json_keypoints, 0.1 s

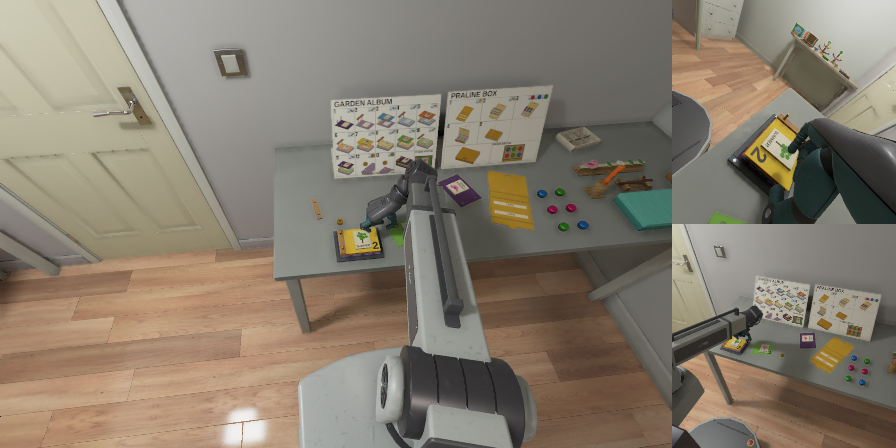R 541 -39 59, -7 -4 -100, -8 100 -3, 26, tips 16 17 107, 16 79 105, 6 37 86, -8 32 78, -18 32 70. Base. Camera 25 162 864, 57 -7 -82, -12 -99 0
{"arm": {"points": [549.4, -35.1, 178.5, 543.3, -62.4, 59.5, 539.5, -16.6, 58.1], "thumb": [16.2, 17.0, 106.5], "index": [16.2, 79.5, 105.4], "middle": [6.2, 36.5, 86.4], "ring": [-8.3, 31.9, 78.4], "little": [-17.9, 32.1, 70.5]}, "base": [0.0, 0.0, 0.000]}

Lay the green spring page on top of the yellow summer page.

{"arm": {"points": [557.4, -91.7, 173.7, 555.9, -117.7, 54.3, 549.4, -72.1, 53.4], "thumb": [16.0, 16.8, 106.4], "index": [16.3, 78.8, 105.3], "middle": [6.5, 35.9, 86.5], "ring": [-8.3, 31.8, 78.1], "little": [-17.4, 32.3, 70.9]}, "base": [-0.1, 0.2, 0.000]}
